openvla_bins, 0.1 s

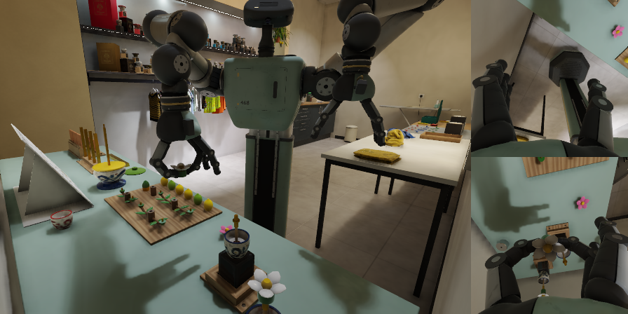R -119 41 546, 3 95 30, 77 -21 60, 15, tips 0 -20 129, 23 78 145, 0 13 131, -23 78 145. L 278 -54 603, -2 96 27, -94 -11 32, 126, tips 0 76 145, 23 -74 147, 0 -74 147, -23 -74 147. Base. Camera 412, 2 -96 -27

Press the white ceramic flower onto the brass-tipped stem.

128 128 128 128 128 128 0 128 128 128 128 128 128 128 128 128 128 128 128 128 128 128 128 128 128 255 128 128 128 128 128 128 128 128 128 128 128 128 133 126 139
